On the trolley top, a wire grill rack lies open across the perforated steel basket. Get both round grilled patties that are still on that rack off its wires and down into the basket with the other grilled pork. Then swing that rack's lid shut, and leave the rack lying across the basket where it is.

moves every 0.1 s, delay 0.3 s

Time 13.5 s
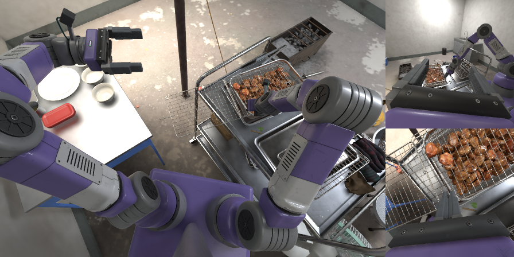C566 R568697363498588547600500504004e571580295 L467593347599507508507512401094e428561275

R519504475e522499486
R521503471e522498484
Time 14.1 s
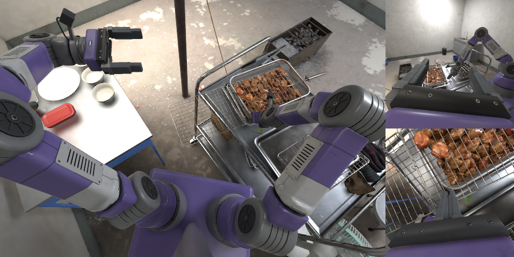C566 R577705353498588547600500505004e583586294 L467593347599507508507513401094e428562275

R508502488
hold
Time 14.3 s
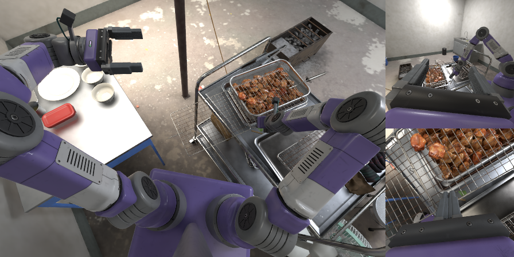C566 R581705347498588547600500505004e588585290 L467593347599507508507512401094e428561275

hold
hold
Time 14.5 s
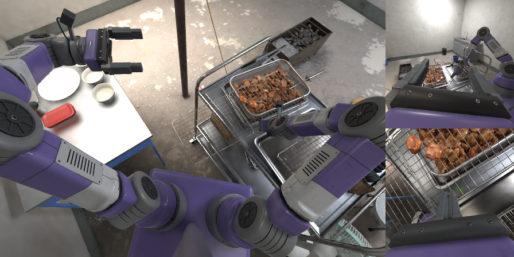C566 R583705344498588547600500505004e591585287 L467593347599507508507512401094e428561275

R500492502
R499483506500499500540
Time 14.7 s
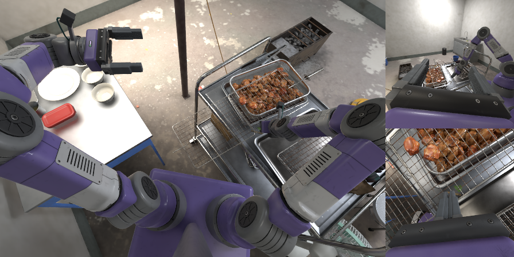C566 R583705343497588547600500505004e592585286 L467593347599507508507512401094e428561275

R496472513500495500540
R493467520501489500540
